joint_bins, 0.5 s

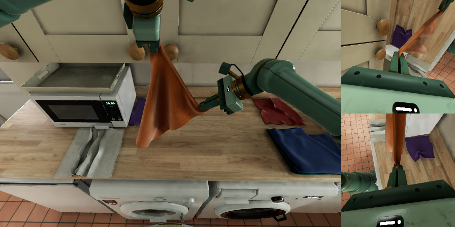R joints 58 47 -53 110 108 -77 -16, 464 -116 1266, 23 65 -72, 97 -10 23, 3. L joints 112 20 -82 97 117 -116 25, 492 46 1457, 56 0 -83, -83 1 -56, 3. Torso joints 566. Base. Head 0 46. Camera 97 0 1605, 70 0 -72, 0 -100 0

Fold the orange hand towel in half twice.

112 115 123 131 92 147 130 2 137 114 128 112 136 125 128 0 128 128 128 128 128 128
